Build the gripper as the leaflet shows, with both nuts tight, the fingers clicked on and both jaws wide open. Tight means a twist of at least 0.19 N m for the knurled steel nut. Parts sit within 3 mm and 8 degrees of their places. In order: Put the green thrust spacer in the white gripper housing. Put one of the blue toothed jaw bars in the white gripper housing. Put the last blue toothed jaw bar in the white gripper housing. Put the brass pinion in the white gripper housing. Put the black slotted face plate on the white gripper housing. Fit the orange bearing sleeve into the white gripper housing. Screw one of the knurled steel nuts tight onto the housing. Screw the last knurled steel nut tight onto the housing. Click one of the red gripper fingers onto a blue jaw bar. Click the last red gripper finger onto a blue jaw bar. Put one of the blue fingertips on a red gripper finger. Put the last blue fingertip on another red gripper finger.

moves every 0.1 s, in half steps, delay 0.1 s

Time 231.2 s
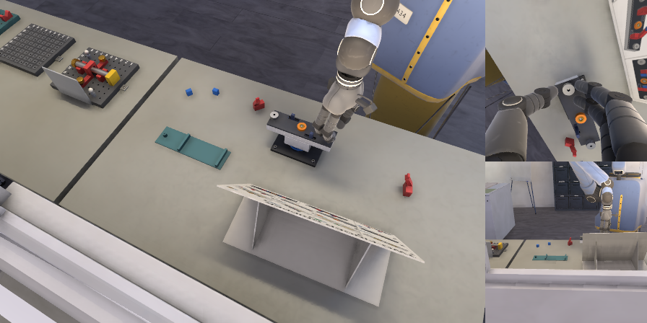C558 R553690391500600499424500436029t500474677i515525678m485525678e523540481

R502500500
R502500500500496500500
hold
hold
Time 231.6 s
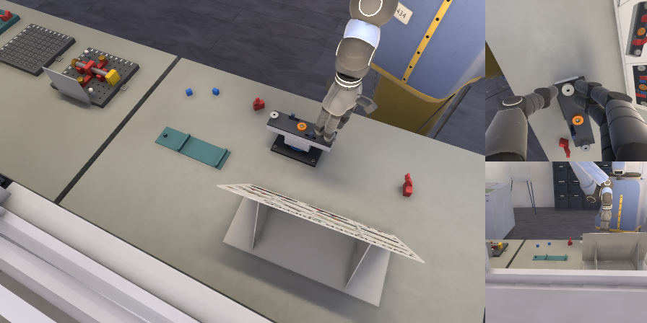C558 R553690391501600499427500432029t500474677i515525678m485525678e523540481

hold
R502502500
R500506502
R500512502
R502514500
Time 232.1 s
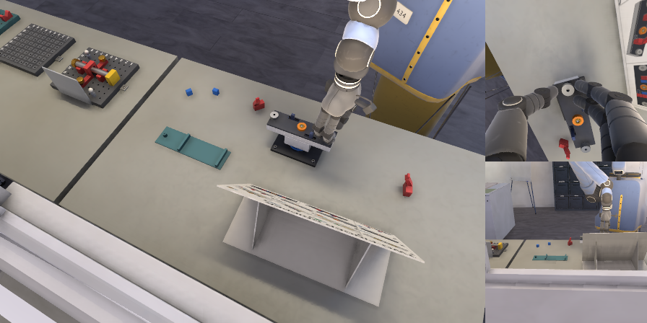C558 R552692392501600499427500432029t500474677i515525678m485525678e522541481

R504512498
R504508500
R502504500
hold
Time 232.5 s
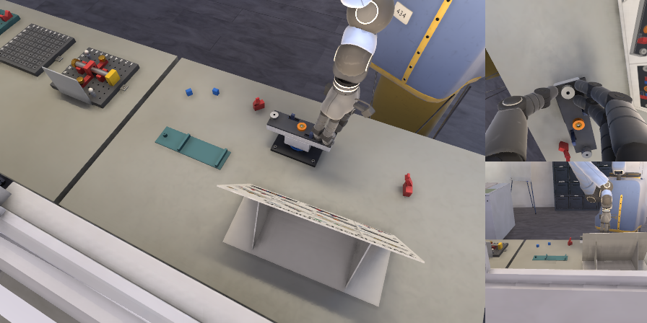C558 R552694392501600499427500432029t500474677i515525678m485525678e521542479

hold
Rt500505500i500495500m500496500
Rm500495500
Rt500505500i500495500m500495500
Rt500505500i500495500m500495500
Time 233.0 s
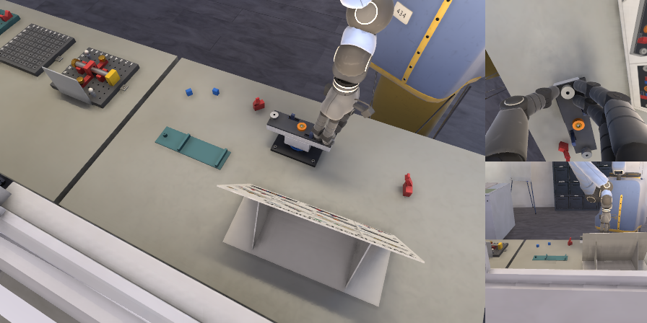C558 R552694392501600499427500432022t500477677i515521678m485522678e521542479

Rt500505500i500495500m500495500
Rt500501500i500494500m500495500
Rt500503499i500497499m500498499
Rt500508497i500495498m500495498
Rt500513495i500492496m500492496
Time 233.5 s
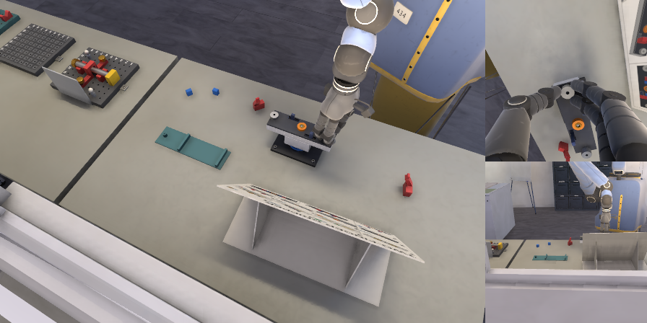C558 R552694392501600499427500432014t500481677i515517678m485517678e521542479

Ri500491496
Rt500513495i500490496m500491497
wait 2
R504498500500530500500
R504498498500560500500e486512498
R504498498500578500500
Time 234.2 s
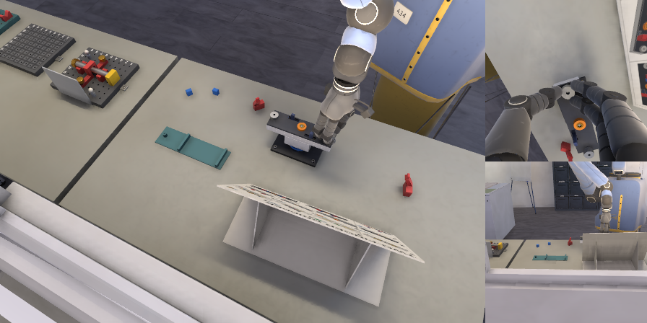C558 R552695391501600499417500445013t500482677i515517678m485517678e520544479

R504498498500590500500
R502498498498596500500e472524499
R502498498498596500500
R502498498500594498500e474524499
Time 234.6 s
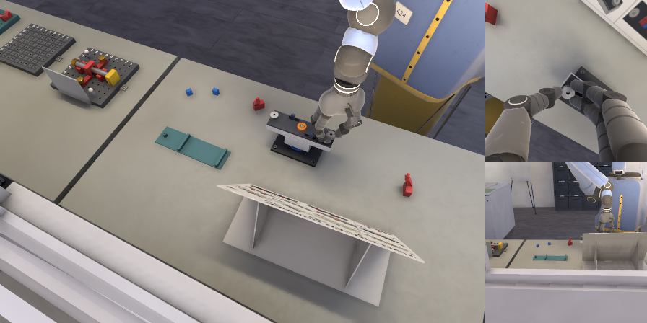C558 R552695391500600499400500500013t500482677i515517678m485517678e516547479

R502498498500594498500
R502498498500596500500
R500498498500596500500e476524499
R500498500500594500500
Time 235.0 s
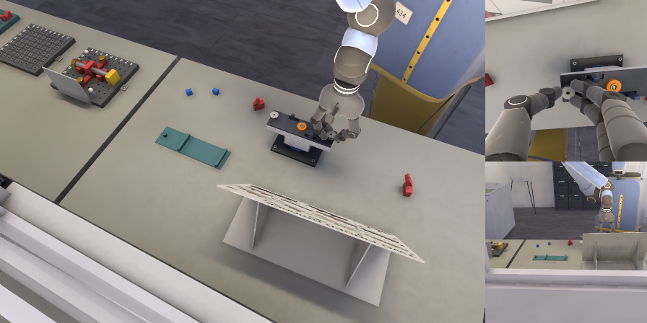C558 R552695390500600499426501567013t500482677i515517678m485517678e510552479

R500498500498594500500
R500498500498596500500e478524501
R500496500500596498500
R500498500500594498500e480522498
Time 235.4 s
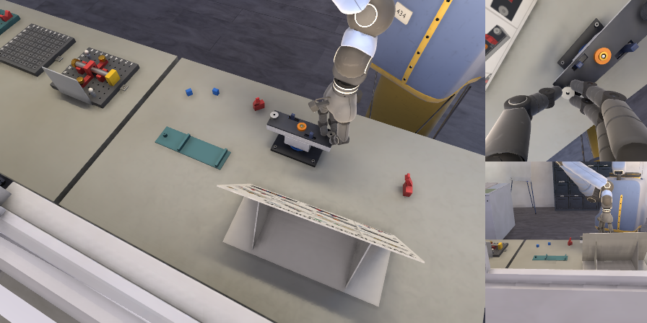C558 R552695390500600499498501600013t500481677i515516678m485517678e504559479

R500498502500594500500
R500498502500596500500
R500498502500596500500e480524500
R502496502500594500500
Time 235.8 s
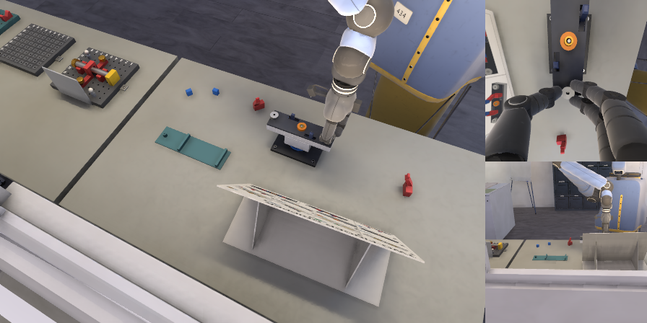C558 R551695390500600499566500575013t500482677i515516678m485517678e500563479

R502498502500594500500e482522500
R502498502500594498500
R502496504500596500500e482522502
R502498502500596500500
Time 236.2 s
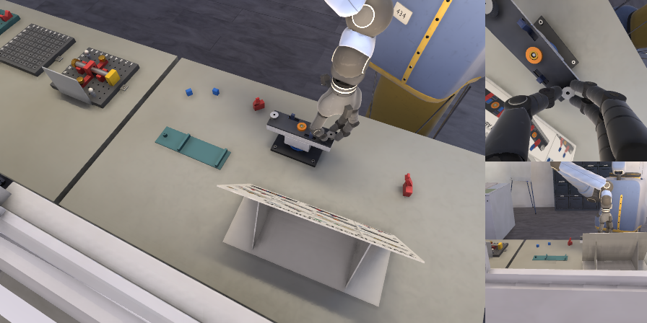C558 R551695391501600499599500513013t500482677i515516678m485517678e496568479

R504498502500594500500e484520500
R504498502498594500500
R504498502498596500500e484522500
R504496502500596498500
